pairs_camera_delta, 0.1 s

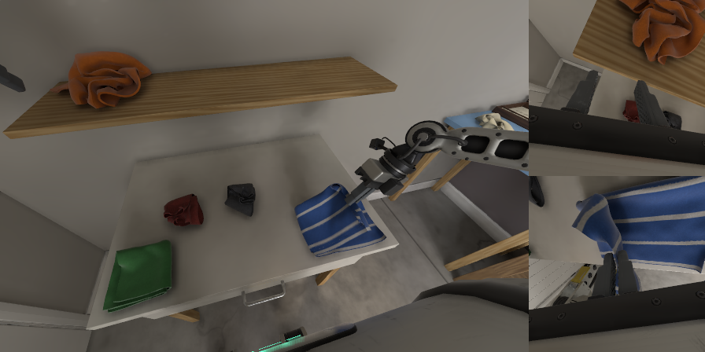R 233 64 498, -43 67 60, 87 13 48, 6. L -413 -135 280, -26 5 97, 92 -30 26, 50. Base. Head -14 49. Camera 1344, 0 -66 -75

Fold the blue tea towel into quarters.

R: position x=+14 y=+5 z=+9 rotation rx=-0.5 ry=-1.8 rz=+1.6 grip=-1 | L: position x=+0 y=+0 z=+0
